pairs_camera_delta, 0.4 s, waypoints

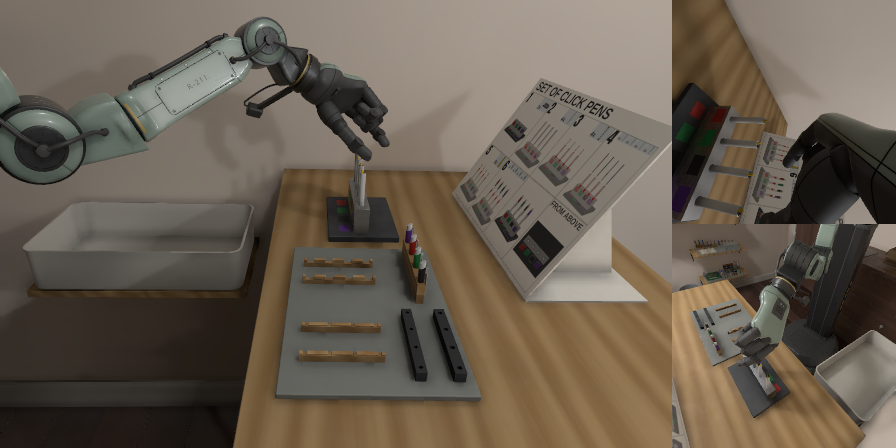R 68 -144 860, 64 77 3, 44 -40 81, 42, tips 20 13 149, 20 97 150, 8 52 89, -14 48 80. Camera 1225, 3 -90 -43

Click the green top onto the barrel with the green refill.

position x=+11 y=+28 z=-38 rotation rx=+2.1 ry=-6.5 rz=+2.6 grip=-22 thumb thumb_x=+0 thumb_y=+15 thumb_z=+0 index index_x=+1 index_y=-17 index_z=+0 middle middle_x=+0 middle_y=+0 middle_z=+0 ring ring_x=+0 ring_y=+0 ring_z=+0
